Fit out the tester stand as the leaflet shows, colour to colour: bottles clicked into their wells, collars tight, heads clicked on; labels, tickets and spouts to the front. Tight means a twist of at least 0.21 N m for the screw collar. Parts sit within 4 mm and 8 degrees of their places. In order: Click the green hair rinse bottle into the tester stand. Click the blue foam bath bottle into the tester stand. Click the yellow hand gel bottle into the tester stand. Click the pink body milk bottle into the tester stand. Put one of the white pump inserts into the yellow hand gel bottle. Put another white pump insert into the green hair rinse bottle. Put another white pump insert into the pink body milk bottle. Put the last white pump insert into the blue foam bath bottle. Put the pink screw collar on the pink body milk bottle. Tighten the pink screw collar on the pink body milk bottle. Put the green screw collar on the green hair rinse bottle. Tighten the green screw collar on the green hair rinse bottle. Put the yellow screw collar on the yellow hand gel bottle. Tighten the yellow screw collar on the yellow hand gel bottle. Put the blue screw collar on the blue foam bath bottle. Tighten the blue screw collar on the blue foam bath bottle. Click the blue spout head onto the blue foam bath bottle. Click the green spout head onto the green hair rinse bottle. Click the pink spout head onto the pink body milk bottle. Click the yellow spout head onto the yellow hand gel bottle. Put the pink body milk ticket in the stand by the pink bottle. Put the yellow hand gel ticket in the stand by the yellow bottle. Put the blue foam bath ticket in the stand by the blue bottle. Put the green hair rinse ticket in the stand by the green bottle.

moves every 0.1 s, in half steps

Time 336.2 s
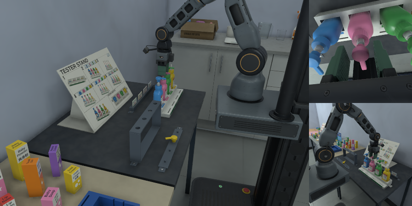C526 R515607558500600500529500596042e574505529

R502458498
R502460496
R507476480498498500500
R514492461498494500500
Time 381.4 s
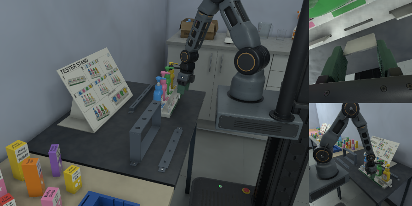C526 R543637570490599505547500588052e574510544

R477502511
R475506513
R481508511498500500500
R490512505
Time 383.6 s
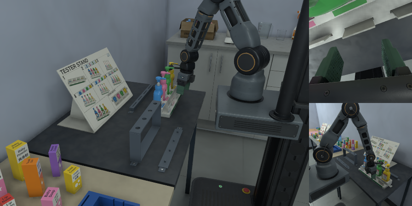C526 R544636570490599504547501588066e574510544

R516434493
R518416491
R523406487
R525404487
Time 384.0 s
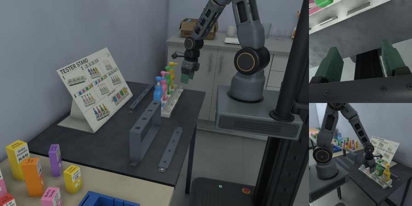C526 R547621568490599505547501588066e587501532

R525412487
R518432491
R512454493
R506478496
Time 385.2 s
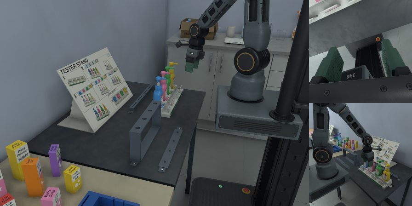C526 R552605566490599504547501588066e600497519

hold
hold
hold
hold
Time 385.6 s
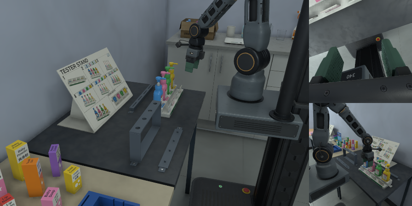C526 R552605566490599504547501588066e599497519

done
